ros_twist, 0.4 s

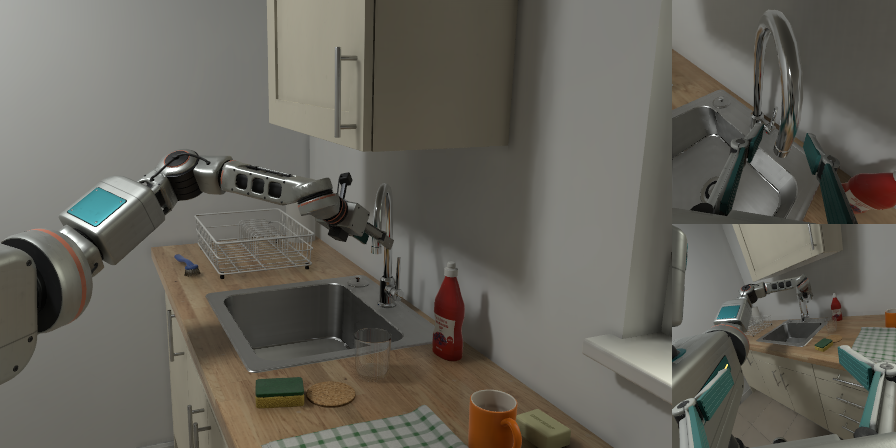R 336 -106 1219, 5 99 -15, 99 -6 -8, 144. L 594 797 1150, 22 82 -53, 97 -26 0, 62. Camera 1118 -639 1562, -39 89 -24, 92 40 0

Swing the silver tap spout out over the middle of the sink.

right_twist: {linear: {x: 0.000, y: 0.000, z: 0.000}, angular: {x: 0.00, y: 0.00, z: 0.00}}
right_gripper: {position: 0.144}
left_twist: {linear: {x: 0.004, y: 0.017, z: -0.006}, angular: {x: 0.00, y: 0.00, z: 0.00}}
left_gripper: {position: 0.062}
